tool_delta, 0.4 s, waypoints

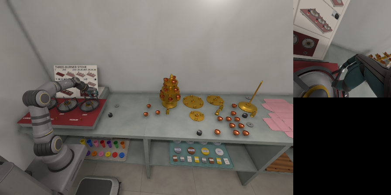R -475 662 891, -3 100 -2, 76 3 65, 24, tips 13 14 104, 13 63 105, 6 38 53. Base. Camera 1678, -3 61 79, 100 4 0

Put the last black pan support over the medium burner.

R500500509501495503485t504539485i505462484m500500500 B500500500
